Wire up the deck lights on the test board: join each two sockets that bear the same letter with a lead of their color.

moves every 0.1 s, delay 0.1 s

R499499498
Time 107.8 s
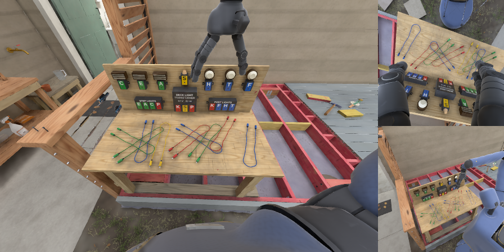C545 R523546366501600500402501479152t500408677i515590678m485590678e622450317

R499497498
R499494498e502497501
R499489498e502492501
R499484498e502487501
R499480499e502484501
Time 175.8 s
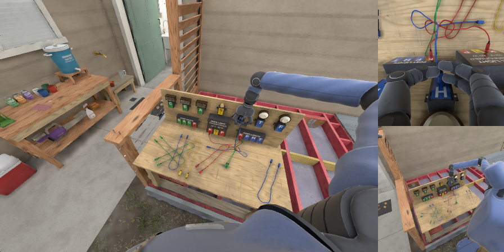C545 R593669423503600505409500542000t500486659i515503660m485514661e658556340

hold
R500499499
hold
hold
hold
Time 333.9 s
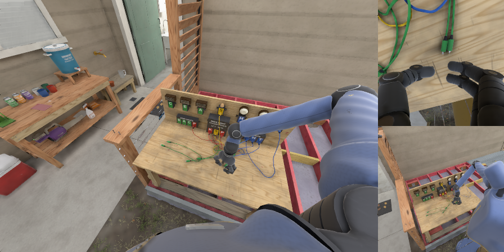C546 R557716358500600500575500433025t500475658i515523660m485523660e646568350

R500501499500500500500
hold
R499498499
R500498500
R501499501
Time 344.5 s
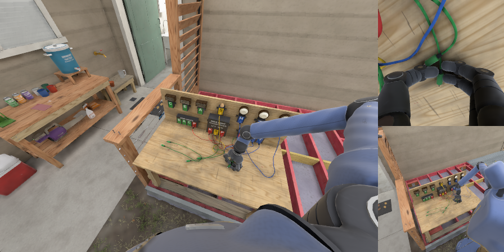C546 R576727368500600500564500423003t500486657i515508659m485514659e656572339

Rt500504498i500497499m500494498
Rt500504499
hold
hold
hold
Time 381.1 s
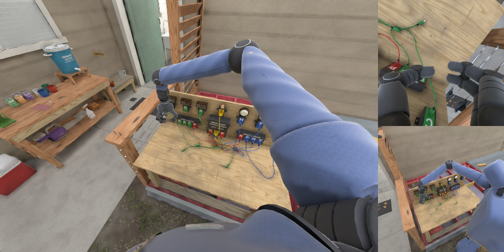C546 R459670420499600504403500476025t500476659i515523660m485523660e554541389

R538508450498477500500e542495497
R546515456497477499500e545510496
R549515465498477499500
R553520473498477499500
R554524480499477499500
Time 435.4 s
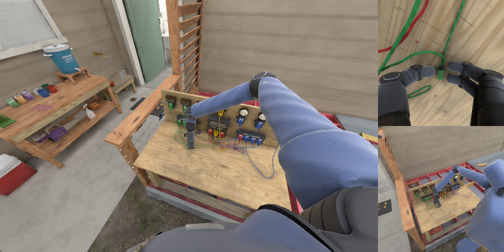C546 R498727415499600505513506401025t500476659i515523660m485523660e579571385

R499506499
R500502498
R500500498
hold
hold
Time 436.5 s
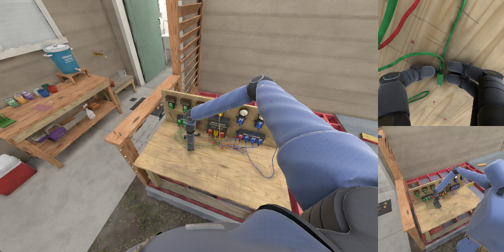C546 R498730415499600506513506401024t500476659i515522659m485523659e579573385

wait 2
R499499499
hold
Rt500505500i500495500m500495500
hold
Rt500505500i500495500m500495500
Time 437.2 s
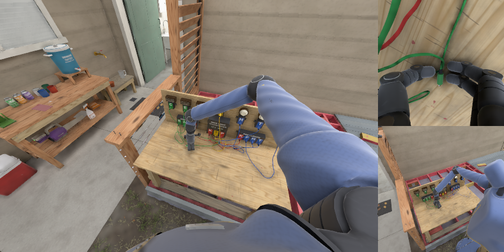C546 R498730415499600506513506401018t500479659i515519660m485520660e579573385

Rt500503500i500495500m500495500
Rt500503500i500495500m500495500
Rt500503500m500495500
Rt500504500i500495500m500501500
Rt500504499i500495500
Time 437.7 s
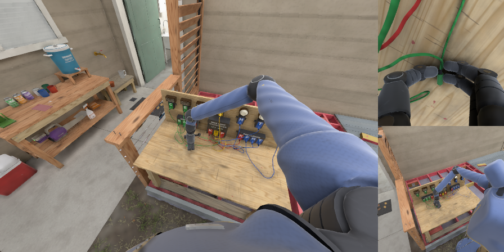C546 R498730415499600506513506401008t500483659i515513660m485515660e579573385

Rt500505499i500495500
Rt500502499i500495500
Rt500499500i500495500
R499499499i500495500
Ri500494500
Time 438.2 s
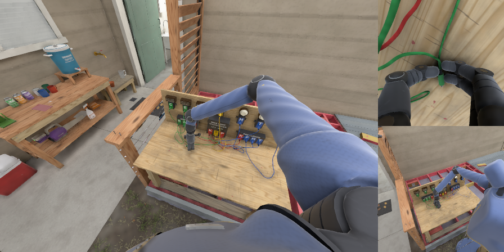C546 R498730415499600506513506401007t500484659i515509661m485517660e579573385

Ri500494499
Rt500504498i500497498m500497499
Rt500509495i500494496m500493497
Rt500514492i500491494m500489495
Rt500514492i500490494m500489495
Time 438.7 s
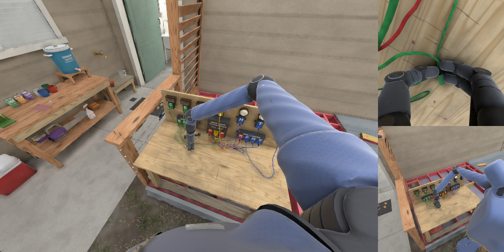C546 R498730415499600506513506401002t500486658i515506660m485515659e579573385

Ri500490494
hold
Rt500509495i500492495m500493497
Rt500506497i500495497m500496498
Rt500505498m500496499
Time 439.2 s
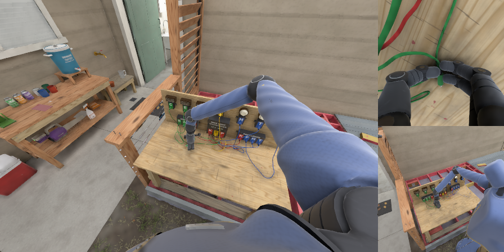C546 R498730415499600506513506401001t500487658i515506660m485514659e579573385

R499496499
R499492499
R500485499500504500500
R500478499500509500500t500506497i500495497
R501471499499518500500
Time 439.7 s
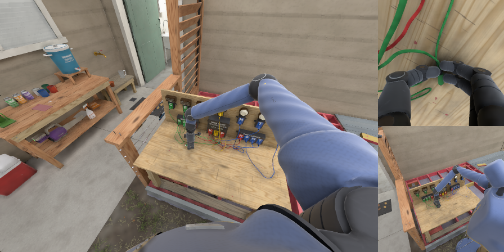C546 R498724415499600506507506400001t500487658i515506660m485515660e581571384

R502466501499528501500i500494497
R503463503499534501500t500508496i500493496m500493497e513491498
R504464505498535501500t500509495i500492496m500492496e512490498
R505465506498535501500t500510494i500491495m500491496e511491498
R507467507499535501500t500511493i500490494m500490495
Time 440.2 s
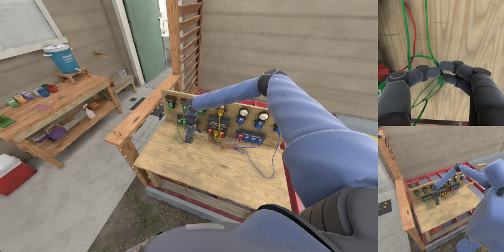C546 R501704418500600504444504417000t500487658i515505660m485514660e589565383

R508467508499535501500t500513493i500489494m500489495
R508467508499535501500
R509467508500535501500
R509467508500535501500t500513492i500489493e511491497
R510467510500535501500e508490498
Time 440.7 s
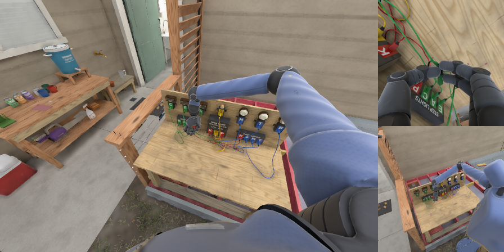C546 R506687423500600504405501468000t500488659i515505661m485514660e597561381

R510468512500535501500m500489495e508491498
R510471514500535501500i500488493e507492498
R512472517500535500500e503483499
R512476520500532500500
R510484519500524500500
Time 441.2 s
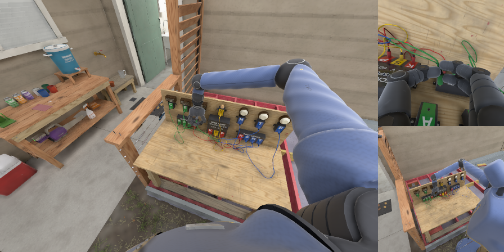C546 R511675431501600505403500524000t500488659i515505662m485514660e601554380

R509492516500515500500e497497502
R506495513500507500500e497495503
R502496508
R501496502
R500496499501500499500
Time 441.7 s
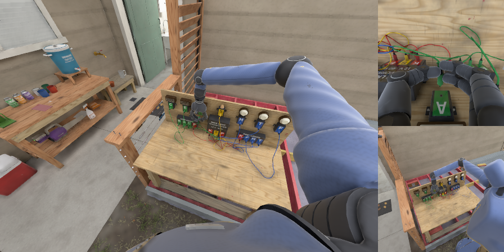C546 R515673438502600504408500538000t500488659i515505662m485514660e600552380

hold
R499497498500500500500
hold
R500498500
R500498502
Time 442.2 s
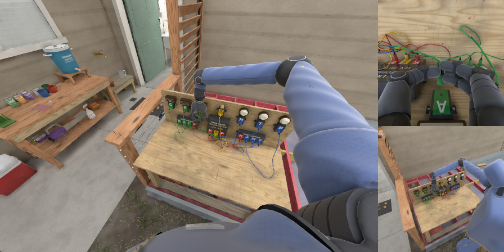C546 R515673438502600505408500538000t500488659i515505662m485514660e600552380

R501497503500499500500
R501497503
R501497503500498500500
R501497503
R501497504
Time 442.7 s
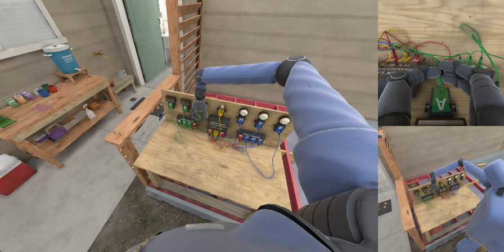C546 R515673440501600504407500536000t500488659i515505662m485514660e600552380

R501498504501499499500
R501498503
R501497503500499500500
R501497503
R501497503
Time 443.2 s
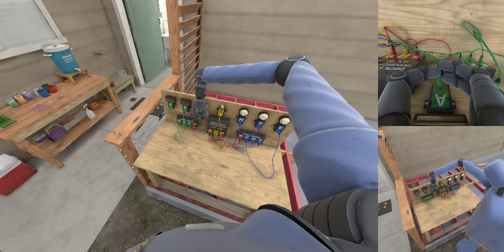C546 R516673443502600505406500535000t500488659i515505662m485514660e599552380

R501498503
R501497504
R500497503
R500497503
R501497504
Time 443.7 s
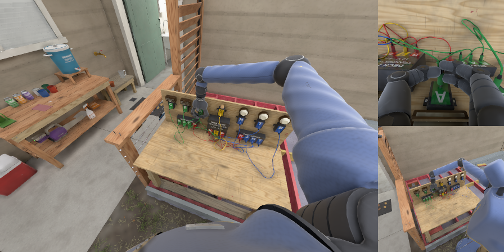C546 R517673445502600505406500535000t500488659i515505662m485514660e599552381

R502497505
R503498506
R503498507
R503497508
R503497508
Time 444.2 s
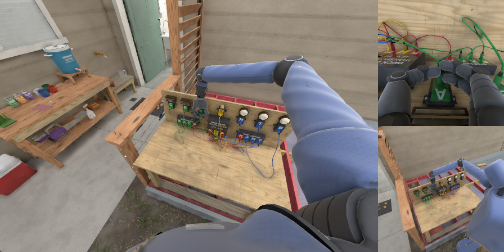C546 R518673448502600505406500534000t500488659i515505662m485514660e598552381

R503497507
R500498499
hold
hold
hold
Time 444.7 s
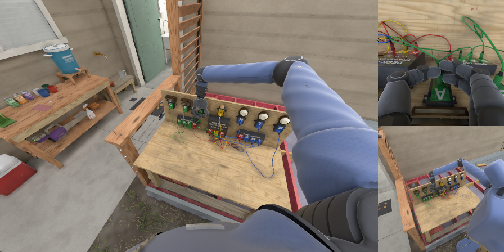C546 R517673447502600505406500535000t500488659i515505662m485514660e598552381

hold
hold
hold
R499497498
hold
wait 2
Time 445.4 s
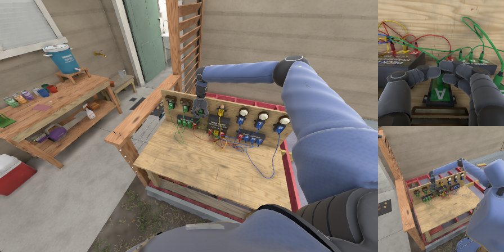C546 R517673447502600505406500535000t500488659i515505662m485514660e598552381

R499497498
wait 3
R499498498
R500498498t500507494i500495494m500493496
R501498499t500496499i500508497m500502499e497495502
Rt500489500i500516498m500508500
Rt500487501i500517499m500508501
Ri500515500m500508501
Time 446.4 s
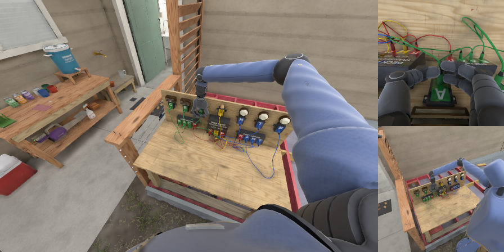C546 R518673447502600505406500535011t500482658i515514659m485518659e598550381

Rt500496500i500506500m500503500
Ri500501501m500501500
hold
Re498498500
R499498498
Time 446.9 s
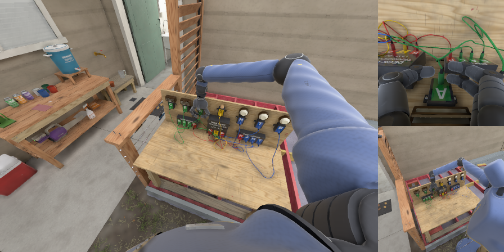C546 R518673447502600505406500535025t500476658i515523660m485523660e598550381

hold
R499498498
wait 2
R498494495
R496490490e500491500
R493487482
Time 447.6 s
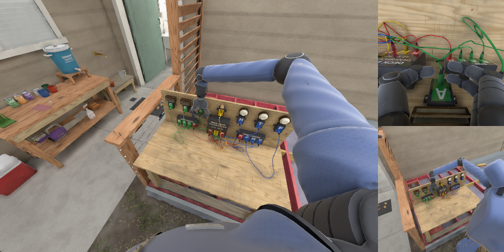C546 R517672445502600505406500535025t500476658i515523660m485523660e598548380

R490484473t500496500i500504500m500504500
R488485461499500500500t500488501i500512501m500512501e505482497
R486485453498500501500t500485508i500520513m500520514e504479497
R485486447497500500500t500481517i500515515m500515515e506488497
R486488445497500500500t500487516e507495497
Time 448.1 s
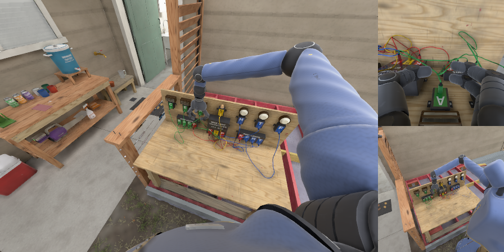C546 R511664425501600504406500535057t500461666i515540671m485540671e602539379

R488490445497500501500i500506507m500506507e508496496
R491491447497500501500e505485496
R495493454e503485497
R498495462498500500500e505492497
R500498473t500499500
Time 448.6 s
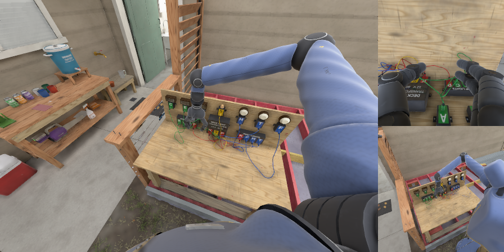C546 R507660402500600502406499535071t500453677i515546678m485546678e605533377

R502499483
R501499492
hold
hold
hold
